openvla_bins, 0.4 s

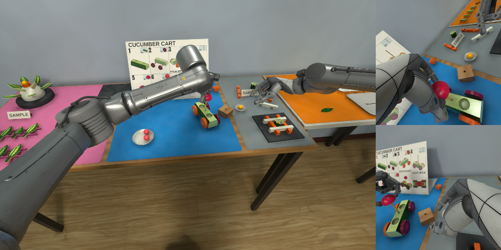R 283 -115 709, -70 55 46, -9 -70 71, 17, tips 15 28 134, 17 74 135, 7 47 81, -11 44 71. L 82 -120 731, 7 71 70, -40 66 -63, 25, tips 15 -21 122, 17 -77 123, 7 -47 74, -11 -45 66. Base. Camera 556, 0 -71 -71

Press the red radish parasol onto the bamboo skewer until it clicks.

128 128 128 128 128 128 41 128 128 128 128 128 128 128 128 128 128 128 128 128 134 133 128 128 128 20 129 119 125 130 136 123 128 128 125 128 127 126 128 128 128
